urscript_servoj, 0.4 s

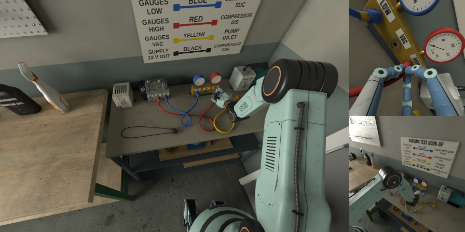R joints 9 47 106 -28 -53 70, 671 -20 58, 91 23 -34, 38 -80 47, 4, tips 0 -11 146, 3 1 142, -12 8 147. Torso joints 278. Base. Camera 42 214 668, 58 3 -82, 6 -100 0
servoj([0.1571, 0.8206, 1.8582, -0.4837, -0.9280, 1.2287])
rq_move(248)
set_thumb([0.000, -0.011, 0.146])
set_index([0.003, 0.001, 0.142])
set_middle([-0.012, 0.008, 0.147])
set_torso([0.278])
set_base([0.000, 0.000, 0.0000])

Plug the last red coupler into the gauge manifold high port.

servoj([0.1548, 0.8302, 1.8417, -0.4845, -0.9283, 1.2299])
rq_move(255)
set_thumb([0.000, 0.004, 0.138])
set_index([-0.008, -0.004, 0.135])
set_middle([0.008, -0.005, 0.134])
set_base([0.000, 0.000, 0.0001])
